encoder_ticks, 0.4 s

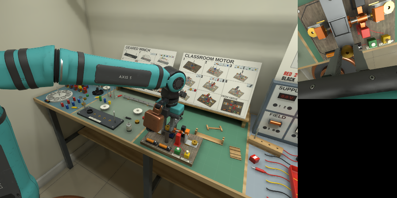R joints 49 -1 106 0 75 151, 437 -441 109, 0 0 -100, -35 -94 0, 25. Camera -124 -495 558, 85 21 -49, 25 -97 1
2611,2038,3255,2046,2898,3768,25

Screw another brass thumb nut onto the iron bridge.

2611,2039,3255,2046,2898,3768,40
